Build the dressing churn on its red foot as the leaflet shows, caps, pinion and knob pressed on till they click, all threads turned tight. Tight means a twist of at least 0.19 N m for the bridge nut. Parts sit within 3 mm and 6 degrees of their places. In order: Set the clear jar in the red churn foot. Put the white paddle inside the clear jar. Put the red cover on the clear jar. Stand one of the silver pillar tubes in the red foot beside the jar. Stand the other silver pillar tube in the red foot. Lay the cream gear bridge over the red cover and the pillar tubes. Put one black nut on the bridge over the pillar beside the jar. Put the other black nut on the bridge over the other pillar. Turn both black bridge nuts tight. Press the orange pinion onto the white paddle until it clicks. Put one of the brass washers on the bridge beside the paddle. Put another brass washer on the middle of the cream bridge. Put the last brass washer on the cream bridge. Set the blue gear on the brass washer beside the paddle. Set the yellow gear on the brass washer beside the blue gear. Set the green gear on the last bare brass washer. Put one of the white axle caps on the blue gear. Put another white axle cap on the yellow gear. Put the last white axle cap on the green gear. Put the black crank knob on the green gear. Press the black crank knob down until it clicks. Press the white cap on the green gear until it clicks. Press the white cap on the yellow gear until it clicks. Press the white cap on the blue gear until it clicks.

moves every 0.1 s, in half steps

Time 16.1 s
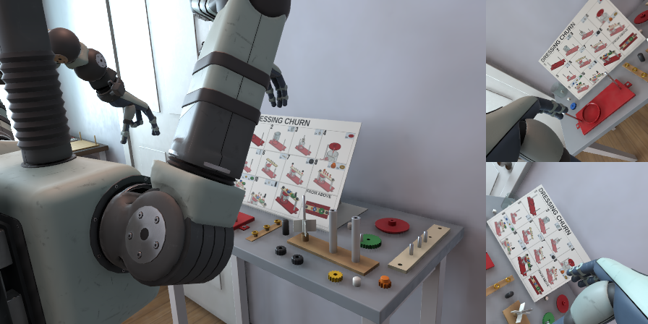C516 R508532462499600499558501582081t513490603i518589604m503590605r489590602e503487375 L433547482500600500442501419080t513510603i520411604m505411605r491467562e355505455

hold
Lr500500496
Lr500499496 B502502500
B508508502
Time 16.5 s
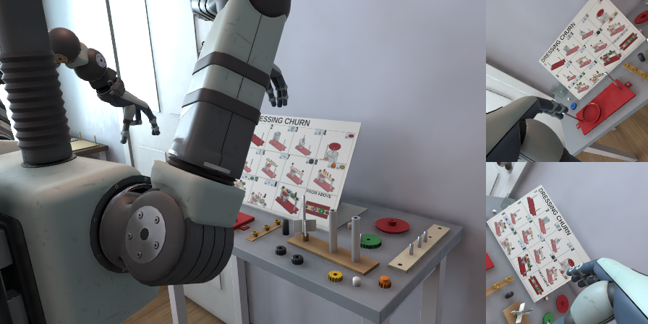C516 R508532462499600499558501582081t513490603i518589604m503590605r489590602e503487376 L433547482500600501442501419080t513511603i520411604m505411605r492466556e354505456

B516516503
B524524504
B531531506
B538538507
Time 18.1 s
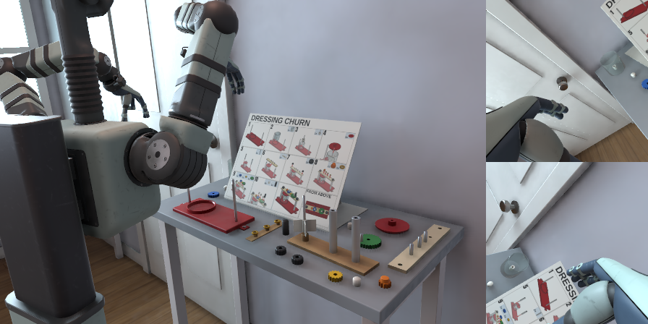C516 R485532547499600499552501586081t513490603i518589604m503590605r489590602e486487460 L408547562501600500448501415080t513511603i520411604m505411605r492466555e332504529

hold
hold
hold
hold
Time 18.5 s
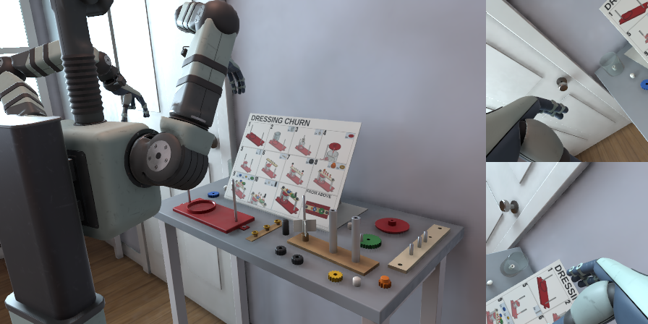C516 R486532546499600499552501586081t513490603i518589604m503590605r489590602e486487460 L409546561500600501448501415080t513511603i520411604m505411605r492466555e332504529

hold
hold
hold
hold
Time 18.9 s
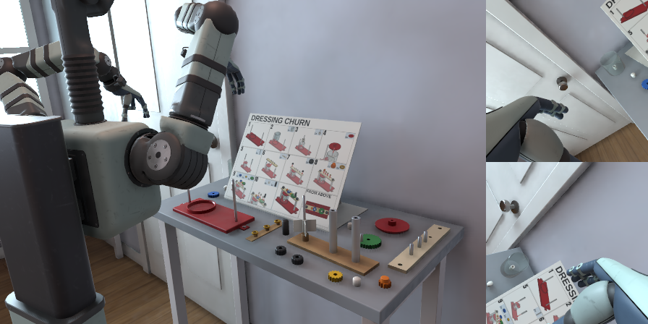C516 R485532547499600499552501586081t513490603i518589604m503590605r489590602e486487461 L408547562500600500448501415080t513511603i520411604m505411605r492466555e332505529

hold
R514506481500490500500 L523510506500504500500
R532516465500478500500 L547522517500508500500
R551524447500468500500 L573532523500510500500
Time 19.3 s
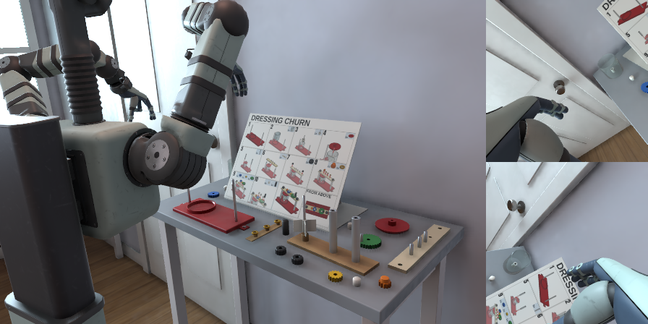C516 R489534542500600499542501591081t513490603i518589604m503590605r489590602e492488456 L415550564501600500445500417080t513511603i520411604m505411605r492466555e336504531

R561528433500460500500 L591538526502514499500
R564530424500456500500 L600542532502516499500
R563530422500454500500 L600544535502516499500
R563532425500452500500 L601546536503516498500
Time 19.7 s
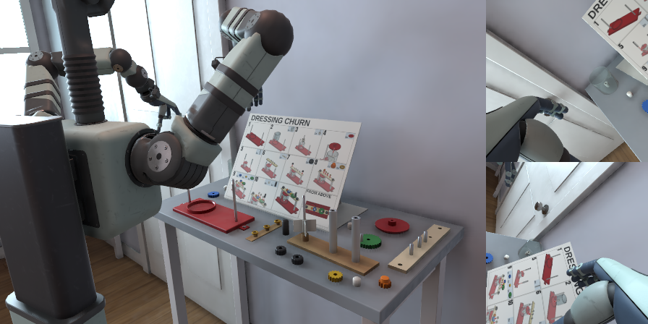C516 R504541527500600500510500599081t513490603i518589604m503590605r489590602e511496438 L437560572501600501436501424080t513511603i520411604m505411605r492466555e352502539

R564532426500452500500 L601548536503518498500
R566532425500452500500e549560436 L602548538501518497500e591528536
R566530425499454498500e538556446 L602546538501516497500e593534532
R564530426499454498500 L601546536501516497500
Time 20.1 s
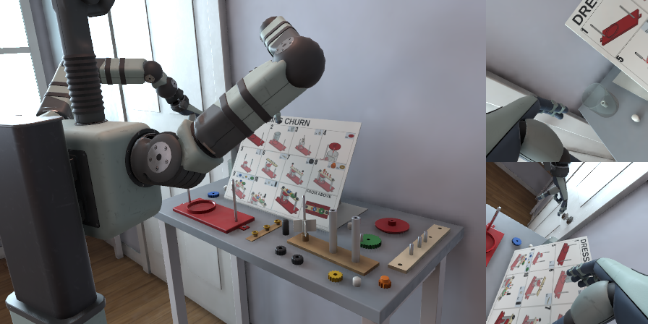C516 R519548511500600500475500597081t513490603i518589604m503590605r489590602e522509423 L459570581502600501426502432080t513511603i520411604m505411605r492466555e372507546

R563530425499452498500 L601546536502516496500
R563532425499452498500e516534480 L599546537503518498500
R561530426499454498500e511522495 L595546535502516499500
R561530429498454501500e499496506 L577552528501514497500
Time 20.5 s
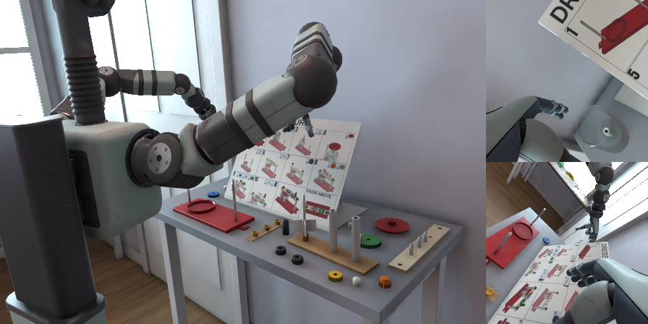C516 R533556495500600500443500582081t513490603i518589604m503590605r489590602e526516416 L481581589502600501419503442080t513511603i520411604m505411605r492466555e393516548

R558528432497454499500e489472519 L552554521501510497500
R544522444499464498500e484464527 L524546511
R530514458501474497500e483466525 L505534504
R515506476501486497500 L497516499
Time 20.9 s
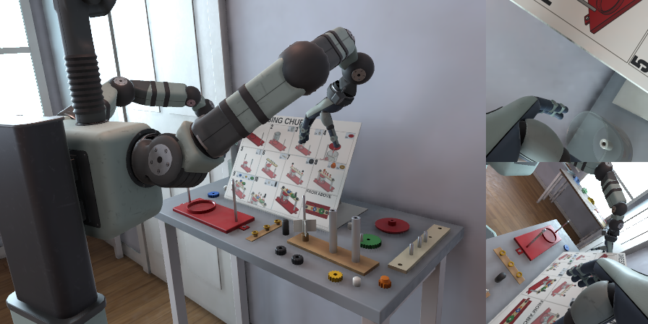C516 R543560485500600500425500566081t513490603i518589604m503590605r489590602e523511419 L486591591503600501417503444080t513511603i520411604m505411605r492466555e401525549

L497504499
hold
hold
hold
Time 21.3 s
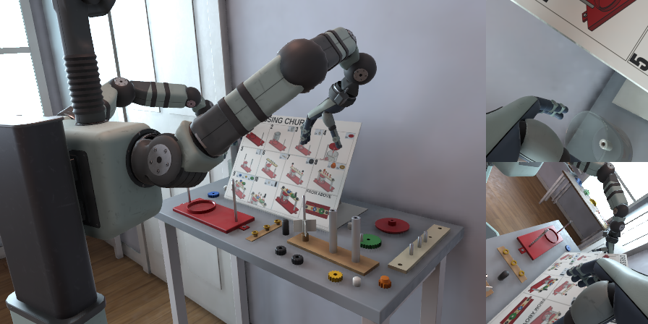C516 R543560484500600500425500566081t513490603i518589604m503590605r489590602e522510420 L486591591503600502417504444080t513511603i520411604m505411605r492466555e402525549

L496498498
R494496499
R492496498
hold
hold
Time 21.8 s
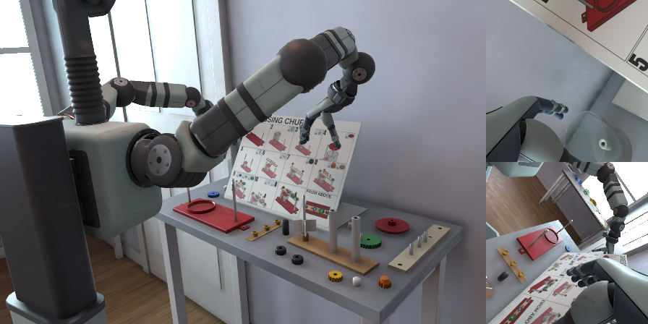C516 R543560484500600500425500566081t513490603i518589604m503590605r489590602e522510419 L486591591503600502417504444080t513511603i520411604m505411605r492466555e402525549

R497498499
hold
L498500501
L503502505502502499500
L507506507
L506512506
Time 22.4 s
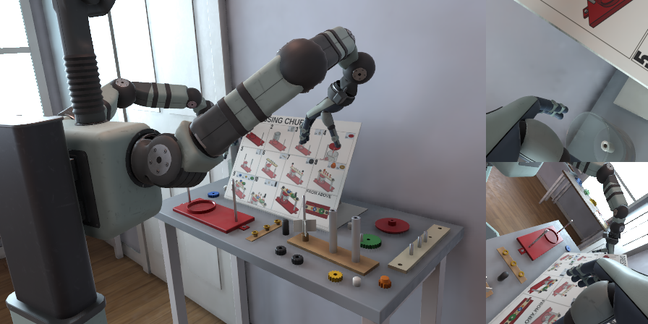C516 R543560484500600500425500566081t513490603i518589604m503590605r489590602e522510420 L488592592504600502417504445080t513511603i520411604m505411605r492466555e403526549

L502520503
L498528501
L497534499t500498501i500502501m500502500
L497530499t500495501i500504501
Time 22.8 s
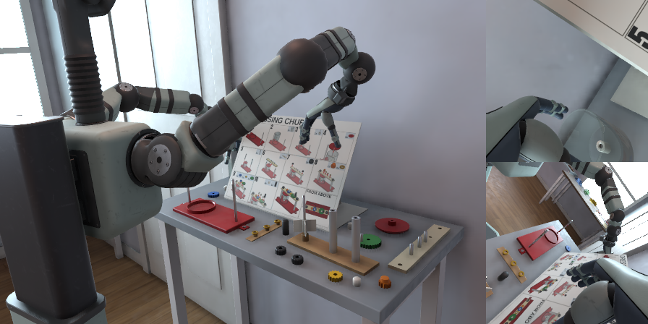C516 R543560484500600500425500566081t513490603i518589604m503590605r489590602e522510420 L488598593504600502417504445080t513510603i520411604m505411605r492466555e404530549

L497522499t500499500i500502501m500501500
L497512499t500499500m500501500
L496506498t500501500
Lt500499500
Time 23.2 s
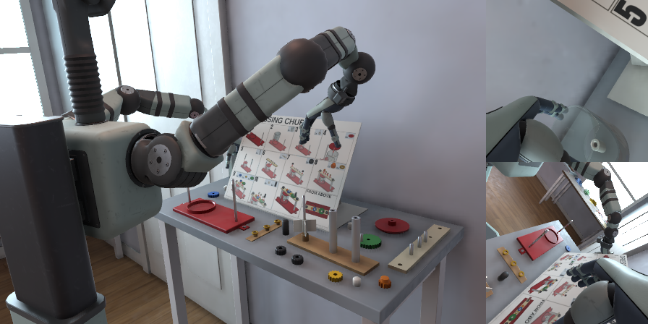C516 R543560484500600500425500566081t513490603i518589604m503590605r489590602e522510420 L488601593504600502417505445080t513510603i520411604m505413605r492466555e405531550

hold
Lt500496501i500501500m500501500
Lm500505500
Li500499500
Lm500505500
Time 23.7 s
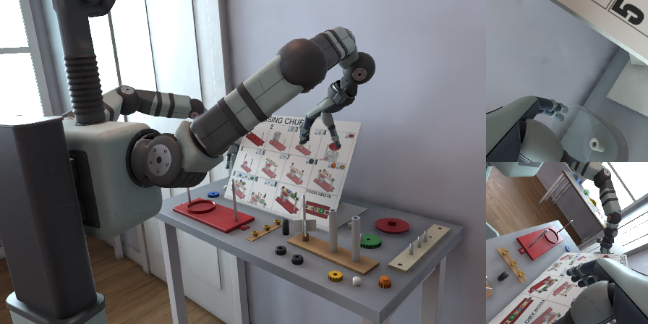C516 R543560484500600500425500566081t513490603i518589604m503590605r489590602e522510420 L488601593504600502417504445080t513508604i520410604m505416605r492466555e405531550

Lt500495501i500505501m500501500
Lt500488502i499510502m500504500r500500499
Lt500481503i499512503m500507501r500500497
Lt500479502i499510502m500510500
hold
Lt500481502r500500498
Lm500510500r500500498
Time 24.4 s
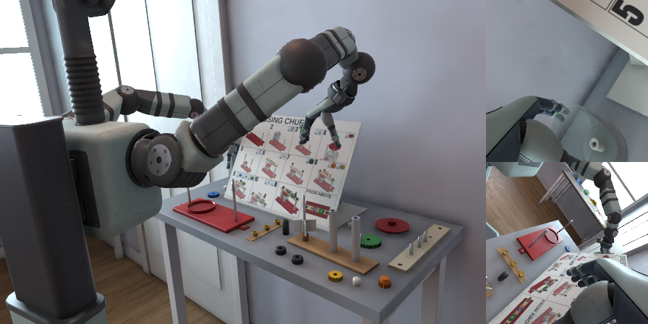C516 R543560484500600500425500566081t513490603i518589604m503590605r489590602e522510420 L488601593504600502417504445076t513504604i520415605m505417605r492466551e405531550

hold
Lr500500498
hold
L493488497
L489470495500502500500r500499498
L476450482500508500500
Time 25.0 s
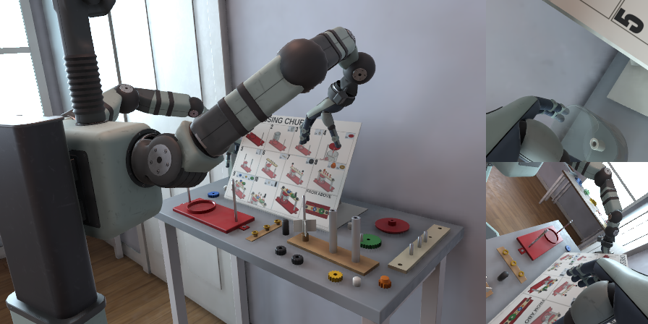C516 R543560485500600500425500566081t513490603i518589604m503590605r489590602e522510420 L488598592503600502416504445075t512504604i520415605m505417605r492466549e404529549

L461442466500514500500
L443438447499518498500
L430440431499524498500r500499499e412452508
L431440421500528500500e413458503
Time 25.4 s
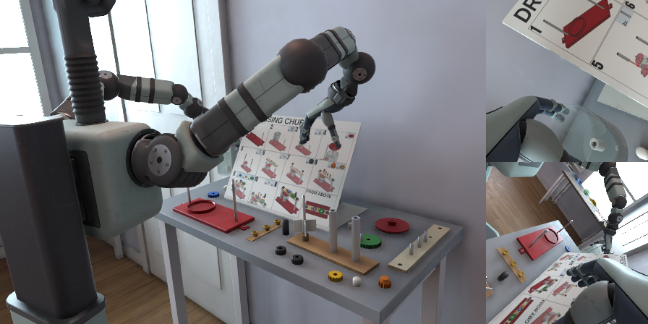C516 R543560484500600500425500566081t513490603i518589604m503590605r489590602e522510419 L477586581504600502410504457075t512504604i520415605m505417605r492465548e387518551

L436438418500530500500
L444438412498530501500
L451438408498528501500
L457438403500528500500
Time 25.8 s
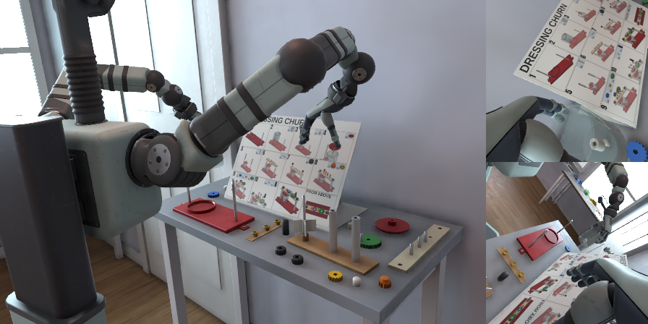C516 R543560484500600500425500566081t513490603i518589604m503590605r489590602e522510420 L465573563504600501403504478075t512504604i520415605m505417605r492464547e371509548

L464440402500530500500
L470448397498530501500e469480482
L478462395498530501500
L487492408498526501500
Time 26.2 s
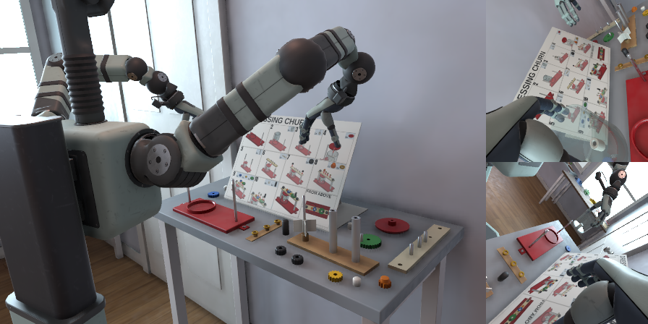C516 R543560484500600500425500566081t513490603i518589604m503590605r489590602e522510420 L459562540504600500400504500075t512504604i520415605m505417605r492464547e363504543

L492526426498520501500
L497566452500512500500
L498600475499506498500
L497610488
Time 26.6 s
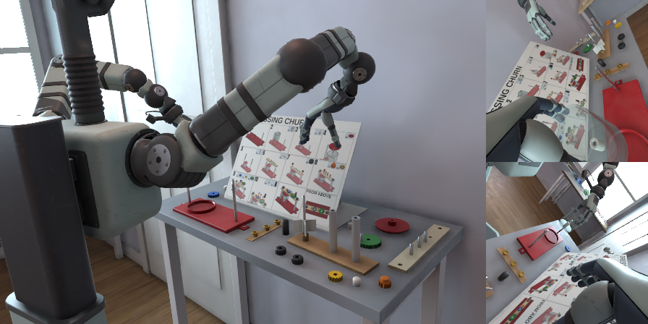C516 R543560484500600500425500566081t513490603i518589604m503590605r489590602e522510420 L459575529504600499401504510075t512504604i520415605m505417605r492464547e367507546

L496598493500502500500e529548533
L497572495
L497548495
L498522497
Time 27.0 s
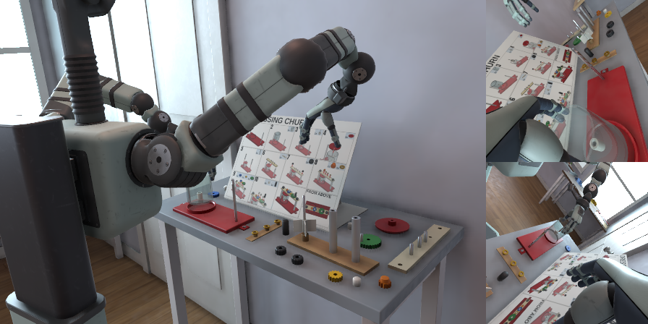C516 R543560484500600500425500566081t513490603i518589604m503590605r489590602e522510420 L459592528504600499401504511075t512504604i520415605m505417605r492464547e372515551

L497506499
hold
hold
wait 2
L496496498
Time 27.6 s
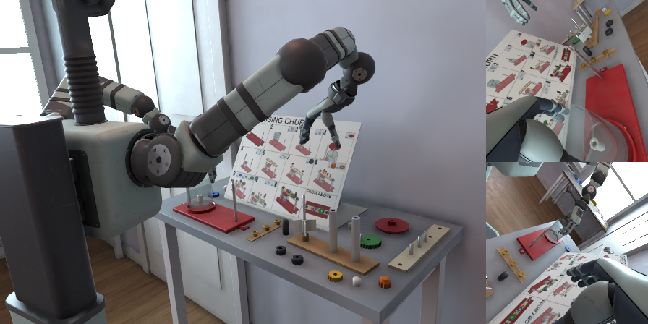C516 R543560484500600500425500566081t513490603i518589604m503590605r489590602e522510420 L459593528504600499401504511075t512504604i520415605m505417605r492464547e372515551

hold
hold
L496498501
hold
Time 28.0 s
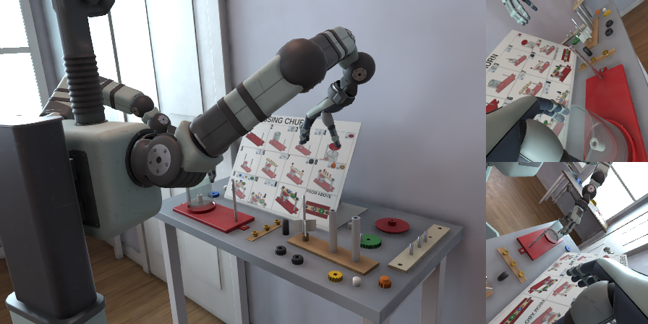C516 R543560484500600500425500566081t513490603i518589604m503590605r489590602e522510420 L459593528504600499401504511075t512504604i520415605m505417605r492464547e372515551

hold
L499500498
L499504498
L498508497502500499500
L496508498
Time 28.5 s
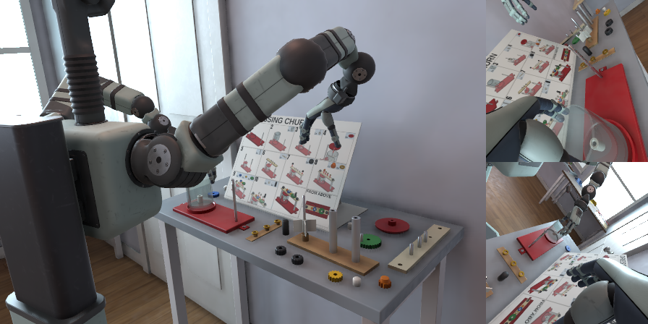C516 R543560484500600500425500566081t513490603i518589604m503590605r489590602e522510420 L459594528504600500401504511075t512504604i520415605m505417605r492464547e372516552

L497506499
L497504499
L497504499
L499506498
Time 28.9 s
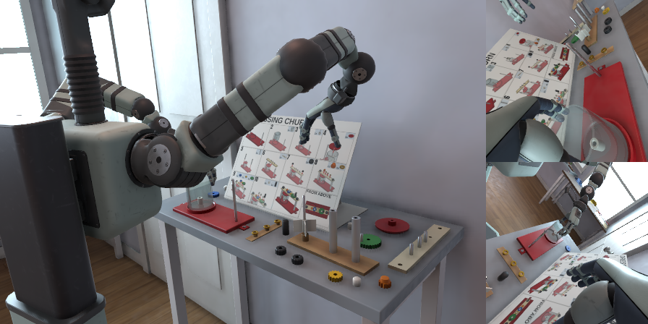C516 R543560484500600500425500566081t513490603i518589604m503590605r489590602e522510420 L459595528504600500401504511075t512504604i520415605m505417605r492464547e373516552

L499506498
L497506499
L497504499
L497504499
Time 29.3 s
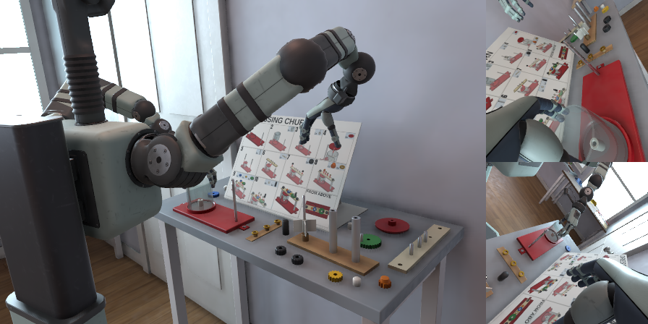C516 R543560484500600500425500566081t513490603i518589604m503590605r489590602e522510420 L459597528504600500401504511075t512504604i520415605m505417605r492464547e373517552

L497504499
hold
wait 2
Rr500496501 Lt501483502
Ri501500500m501500500r500476499
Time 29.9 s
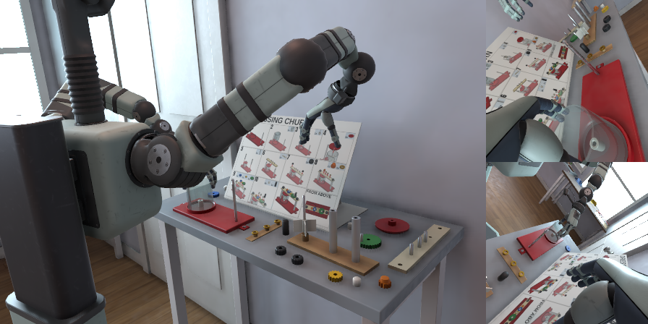C516 R543560484500600500425500566081t513490603i518589604m503590605r489589602e522510420 L459597528504600500401504511076t512504604i520415605m505417605r492464547e373518553

Ri502500500r501449481
Rm502500500r502450459
Rr503471459
Rr502493472
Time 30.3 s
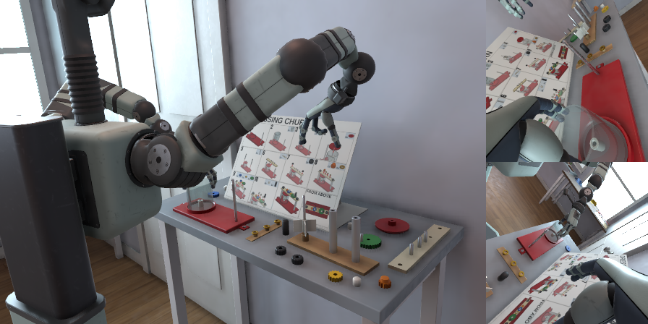C516 R543560484500600500425500566081t513490603i520589604m505590605r492534568e522510420 L459597528504600500401504511076t513504604i520415605m505417605r492464547e373518553

hold
Rr500500495
R494500499500498500500t500503501i500495501m500497500 Lt500490502i500505502m500506501
R492502496500494500500t500506501i500491501m500494500 L496500498t500498500i500501500m500501500
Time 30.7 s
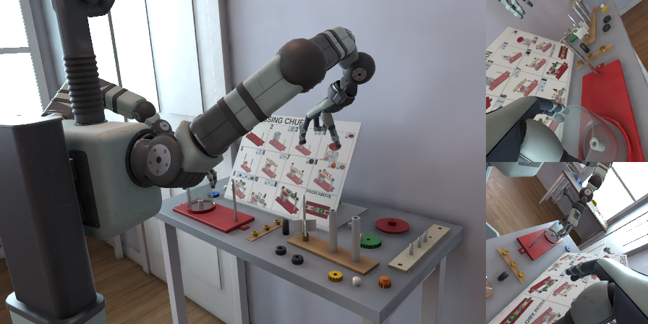C516 R543560484500600500424500565081t513490603i520588605m505589605r492534556e522510420 L459597528504600500401504511076t513505604i520414605m505417605r492464547e373518553

R490504492500490500500t500509501i500489501m500491500 Lt500501500i500501500m500499500
R489506491500488500500t500510500i500489500m500490500 L497500499i500501500
R488510489500486500500t500511500i500489500m500489500 L497498499i500499500m500499500
R485510488500484500500t500511500i500489500m500489500 L497496499t500500501m500499500
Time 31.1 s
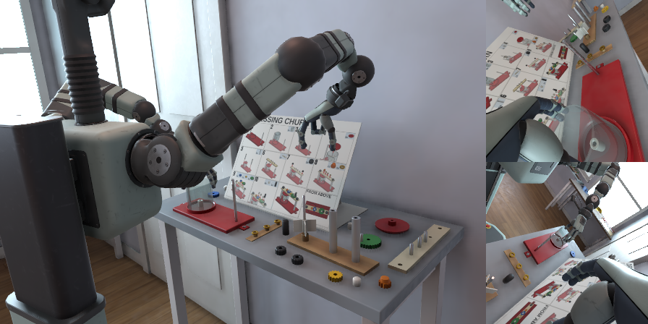C516 R541562482500600500419500559061t513502604i520573605m505577605r492534556e522509420 L459597528504600500401504511080t512508604i520413604m505415605r492464547e373518552

R484512487500482500500t500511500i500489500m500488500 L497490499t500502500i500497500m500496500
R483514485501480502500t500511500i500489500m500489500 L497474499t501503499m500495500r500501503
R482516483501478502500t500511500i500489500m500489500 L494458502t501502499r500502505
R480516480501476502500t500510500i500495500m500489500 L486446507500502500500t500501500r500502506
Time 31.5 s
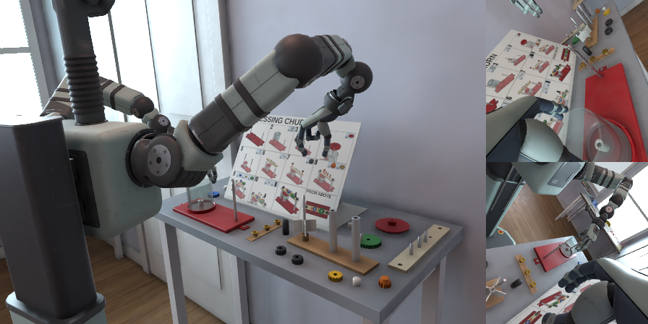C516 R538565480499600501411498546034t513515605i520560606m505563605r492534556e521507421 L459592528504600500401504511080t513511603i520411604m505410605r492465550e371515551

R480516480500476500500t500508500i500496500m500495500 L467442519500504500500i500499500r500501505
R479516483498476501500t500503500m500496500 L440448540500506500500
R479516483498476501500m500499500e488482515 L418458557498508501500r500500502e395518493
R477518484500476500500t500507499i500495499m500495499r500500499e486480512 L407464566498508501500m500501500
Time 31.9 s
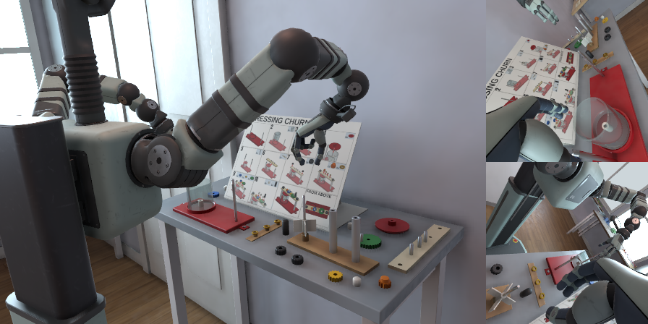C516 R534569475498600500404498529023t513521605i520556606m505557605r492534556e519504423 L447582536504600500401504515080t512510603i520411604m505410605r492466554e354514548

R479518483501476502500t500501500i500499500m500499500e485482510 L406468568500508500500r500500501
R483520482501478502500t500501500i500501500e489484512 L406470565501510502500
R487522484500482500500i500502500e492488513 L406472565499510503500
R489526488500486500500r500500501e498496511 L406472568499510503500
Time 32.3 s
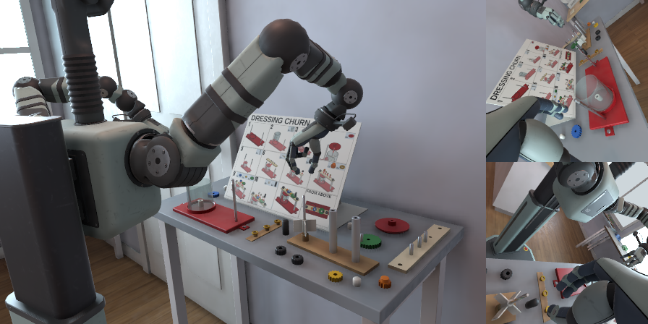C516 R531574472497600500401497513020t513523604i520555605m505556605r492534555e516501424 L426575551504600500402504522080t512511603i520410604m505411605r492466555e334521543

R492526491500490500500e501500509 L406474568499510503500
R494522494500492500500 L406472568501508502500
R495520496 L406472568501508502500
R498516497 L406472568502508503500
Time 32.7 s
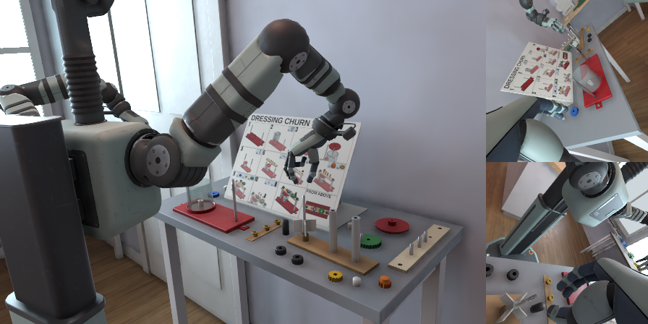C516 R529579471497600500400497507020t513523604i520555605m505556605r492534556e517501425 L408570563503600499404503528080t512511603i520410604m505411605r492466555e325524538

R498514497 L408472568502508503500
R498512497500498500500e499498506 L410472567501510504500
R499508498e496494508 L417474560501508504500
R501502497500500500500 L436478548502506503500
